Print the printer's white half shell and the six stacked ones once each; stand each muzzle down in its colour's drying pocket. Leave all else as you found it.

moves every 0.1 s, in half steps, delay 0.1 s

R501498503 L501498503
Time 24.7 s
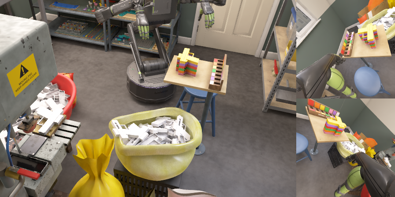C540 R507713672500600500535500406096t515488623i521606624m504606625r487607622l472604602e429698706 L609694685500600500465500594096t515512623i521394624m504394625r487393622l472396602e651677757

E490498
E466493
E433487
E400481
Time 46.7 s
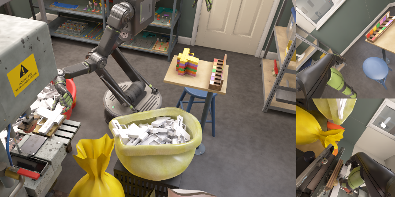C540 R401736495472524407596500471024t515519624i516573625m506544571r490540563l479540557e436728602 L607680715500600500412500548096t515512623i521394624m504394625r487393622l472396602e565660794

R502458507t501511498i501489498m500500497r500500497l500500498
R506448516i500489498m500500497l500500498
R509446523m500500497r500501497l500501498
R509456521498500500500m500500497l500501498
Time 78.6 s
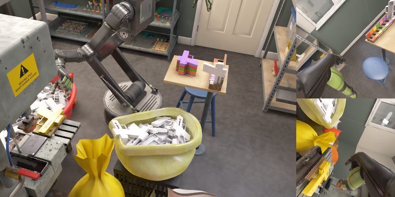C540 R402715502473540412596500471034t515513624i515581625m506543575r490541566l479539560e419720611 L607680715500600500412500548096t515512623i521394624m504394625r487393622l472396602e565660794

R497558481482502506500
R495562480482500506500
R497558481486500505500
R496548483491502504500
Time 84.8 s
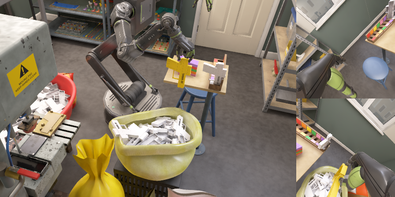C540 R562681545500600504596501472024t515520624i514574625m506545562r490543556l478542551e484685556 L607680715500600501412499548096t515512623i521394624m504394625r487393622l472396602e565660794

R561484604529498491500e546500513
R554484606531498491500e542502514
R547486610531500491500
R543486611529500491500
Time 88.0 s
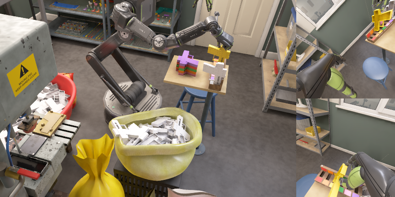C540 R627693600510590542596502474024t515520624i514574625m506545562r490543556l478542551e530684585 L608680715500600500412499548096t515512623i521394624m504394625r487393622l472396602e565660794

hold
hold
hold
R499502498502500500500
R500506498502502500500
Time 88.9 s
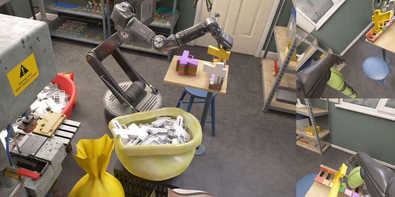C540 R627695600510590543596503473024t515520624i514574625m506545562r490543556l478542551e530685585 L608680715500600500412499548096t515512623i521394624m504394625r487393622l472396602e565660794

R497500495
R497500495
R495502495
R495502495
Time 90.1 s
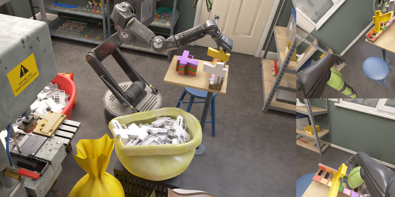C540 R627697598509590542596503473024t515520624i514574625m506545562r490543556l478542551e529686585 L608680715500600500412499548096t515512623i521394624m504394625r487393622l472396602e565660794

R501496513493500502500
R500498510493500502500
R500500510493500502500
R501500513494500501500
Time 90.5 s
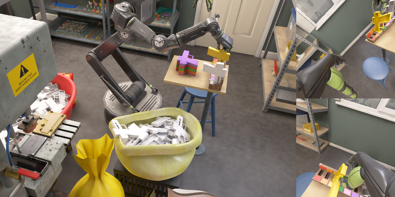C540 R628697601508592537596503472024t515520624i514574625m506545562r490543556l478542551e531685586 L608680715500600500412499548096t515512623i521394624m504394625r487393622l472396602e565660794

R501498513494500501500
R501500511493500502500
R500500510493500502500
R498502510494500501500
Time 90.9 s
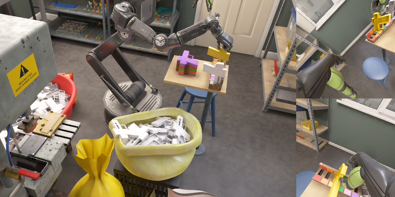C540 R628698603507594533596503472024t515520624i514574625m506545562r490543556l478542551e532684587 L608680715500600500412499548096t515512623i521394624m504394625r487393622l472396602e565660794

R498502510494500501500
R498504510496500501500
R498504508496500501500
R499506506496500499500
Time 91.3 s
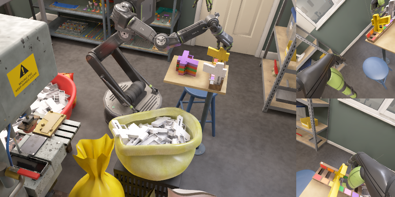C540 R628699605506596528596502472024t515520624i514574625m506545562r490543556l478542551e533684588 L608680715500600500412499548096t515512623i521394624m504394625r487393622l472396602e565660794

R499508506496500499500
R497508505496500499500
R497508505496500499500
R495504503
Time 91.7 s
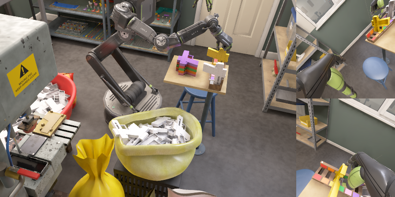C540 R629701607506597525596501472024t515520624i514574625m506545562r490543556l478542551e533686589 L608680715500600500412499548096t515512623i521394624m504394625r487393622l472396602e565660794

hold
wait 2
Rt501513498i502487498
Rt501500500i500499500
Rt500498500i500502500
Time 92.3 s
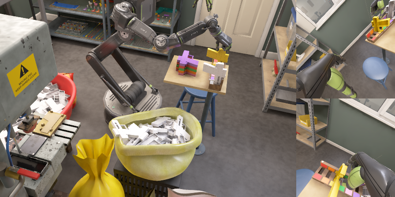C540 R628702607507597524596500472026t515519625i514574626m506545562r490543556l478542551e532686589 L608680715500600500412499548096t515512623i521394624m504394625r487393622l472396602e565660794

Rt500496500i500504500
Rt500492500i500508500m500499503r500499502l500499501
Rm500499506r500497503l500498504
R498498500t500496500i500503500r500498506l500499503
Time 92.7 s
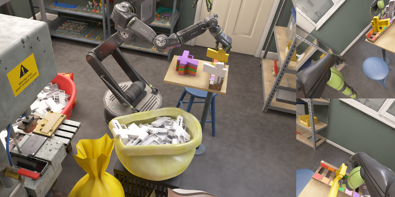C540 R628702607507597524596500472035t515513625i514581626m506545564r490542557l478541552e532686589 L608680715500600500412499548096t515512623i521394624m504394625r487393622l472396602e565660794

Rm500500506r500499504l501499506
R498492500t501501500m500500505r500500503
R496482499i501500500m500499505r500500502l501499504
R490468500501496502500t500501500r500500502
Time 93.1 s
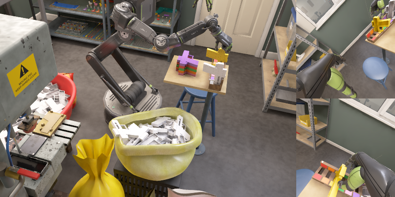C540 R628701607507597524596500472037t515511625i514582626m506544572r490540562l479539558e533686589 L608680715500600500412499548096t515512623i521394624m504394625r487393622l472396602e565660794

R483454502504488507500r500500502
R473450502507476514500r500500502
R464456504509462521500r500500502
R456466502512452519500
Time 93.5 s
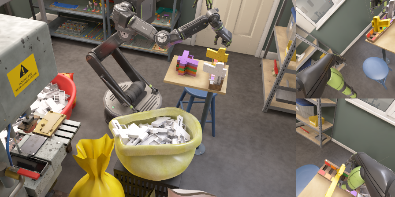C540 R623691608492595529599511490036t515512625i515582626m506543574r490540565l479539560e535677589 L607680715500600500412499548096t515512623i521394624m504394625r487393622l472396602e565660794

R449474500514444510500
R443482496513442497500
R442488494512440484500e477510468
R441498496508442475500e463524458
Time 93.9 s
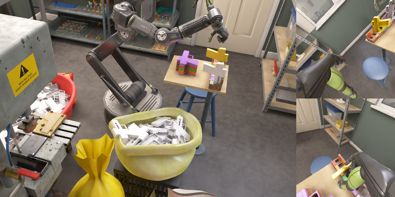C540 R612687608480593531595512528036t515512625i515582626m506543574r490540566l479539560e534675587 L608680715500600500412499548096t515512623i521394624m504394625r487393622l472396602e565660794

R440506493506446468500
R440516493501450463500
R440528493496454458500
R440536493489458454500
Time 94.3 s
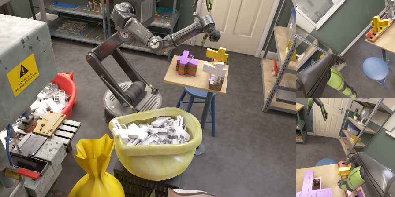C540 R601689606492596527577489563036t515512625i515582626m506543574r490540566l479539560e525684579 L607680715500600500412499548096t515512623i521394624m504394625r487393622l472396602e565660794

R440542493483462453500
R443546498476470457500
R444548501465478458500
R450546504457488465500
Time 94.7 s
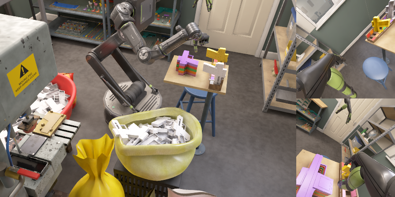C540 R589699605521597513552478583036t515512625i515582626m506543574r490540566l479539560e510699573 L607680715500600500412499548096t515512623i521394624m504394625r487393622l472396602e565660794

R455544507453498472500
R463538507458504479500
R476526506468506488500
R487512503483504496500
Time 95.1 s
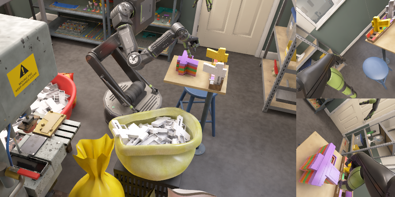C540 R581708605540590482548496588036t515512625i515582626m506543574r490540566l479539560e496706570 L607680715500600500412499548096t515512623i521394624m504394625r487393622l472396602e565660794

hold
R498500500498500500500
hold
hold
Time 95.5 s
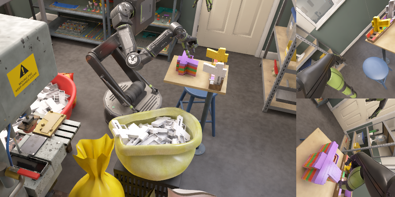C540 R581709605541588476549501587036t515512625i515582626m506543574r490540566l479539560e494707570 L608680715500600500412499548096t515512623i521394624m504394625r487393622l472396602e565660794

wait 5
R498500500
hold
hold
hold
R503508497t500497500i500503500
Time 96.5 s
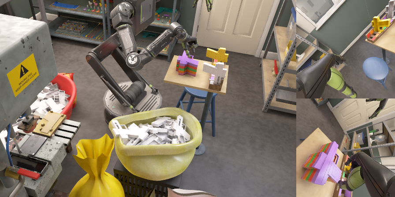C540 R581709605541588476549500587036t515512625i515582626m506543574r490540566l479539560e494707570 L607680715500600500412499548096t515512623i521394624m504394625r487393622l472396602e565660794

R508520494
R515536489
R520546486502498500500
R519544488
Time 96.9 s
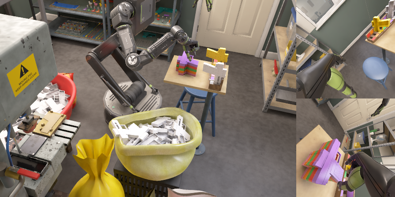C540 R583715603541588477549500587040t515509625i515585626m506543574r490540566l479539560e494708571 L607680715500600500412499548096t515512623i521394624m504394625r487393622l472396602e565660794

R515538489
R510526492
R505514495
hold
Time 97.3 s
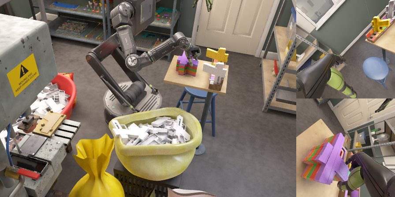C540 R587723601541589478548500587040t515509625i515585626m506543574r490540566l479539560e493711573 L608680715500600500412499548096t515512623i521394624m504394625r487393622l472396602e565660794

R498500500
Rt500504500i500496500
hold
Rt500504500i500496500
Rt500503500i500495500
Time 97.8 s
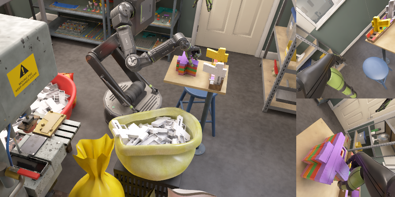C540 R587723602541589477548500587036t515512625i515582626m506543574r490540566l479539560e493711573 L607680715500600500412499548096t515512623i521394624m504394625r487393622l472396602e565660794

Rt500503500i500495500
Rt500503500i500495500
Rt501504500i500495500
Ri500496499
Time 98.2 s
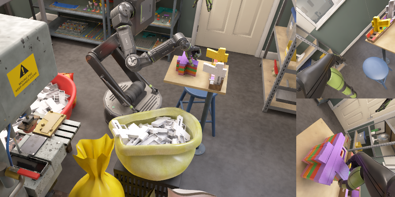C540 R587723602541589478548500587030t515515625i515576626m506543574r490540566l479539560e493711573 L607680715500600500412499548096t515512623i521394624m504394625r487393622l472396602e565660794

Rt501512498i501488498m500500498r500501498l500501498
Rt501520496i502481496m500500497r500500497l501500497
R498496500t501522495i502479495m500500497r500500497l501500497
R498490500t501523496i503477495m500500497r500500497l501500497
R498480500m500500497r500500497
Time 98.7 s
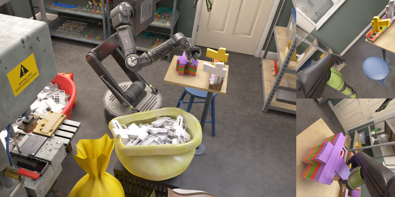C540 R587723602541589477548500587028t515517624i515575625m506543571r490540563l479539557e493711573 L607680715500600500412499548096t515512623i521394624m504394625r487393622l472396602e565660794

R498470500m500500497r500500497l500500498
R498462500m500500497r500500497l500500498
R498466500
R498476500t502523495m500500497r500501498l500501498
